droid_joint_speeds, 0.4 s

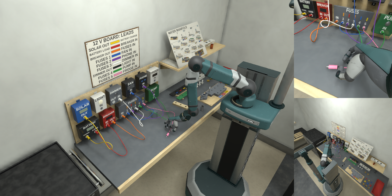R joints 57 60 130 -55 48, 329 -355 865, 52 1 -85, -7 -100 -5, 11, tips 17 29 107, 18 65 108, 6 44 74. Torso joints 777. Base. Camera 1275 307 1951, -60 -56 -57, -68 73 0

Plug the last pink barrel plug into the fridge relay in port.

[-0.07, 0.05, -0.06, 0.01, 0.00, 0.89, 0.000, 0.000, 0.000, 0.000, 0.000, 0.000, 0.000, 0.000, 0.000, 0.000, 0.000, 0.000, 0.000]
